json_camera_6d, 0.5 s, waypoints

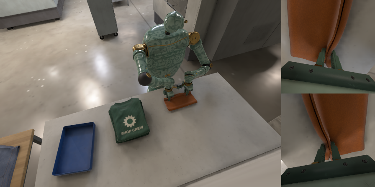R 261 51 1243, 12 71 70, 28 65 -71, 19. L 438 -3 1267, 12 70 70, -28 -65 70, 18. Base. Camera 1853, -7 -61 -79
{"right": {"position": [0.261, 0.051, 1.243], "rotation": [0.952, -0.281, 0.118, 0.280, 0.650, -0.707], "gripper": 0.019}, "left": {"position": [0.438, -0.003, 1.267], "rotation": [-0.952, 0.282, -0.123, -0.284, -0.652, 0.704], "gripper": 0.018}, "base": [0.000, 0.000, 0.000]}

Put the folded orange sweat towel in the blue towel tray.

{"right": {"position": [0.262, 0.056, 1.240], "rotation": [0.955, -0.275, 0.113, 0.272, 0.652, -0.708], "gripper": 0.009}, "left": {"position": [0.440, 0.002, 1.264], "rotation": [-0.952, 0.283, -0.120, -0.283, -0.654, 0.702], "gripper": 0.008}, "base": [0.000, 0.000, 0.000]}
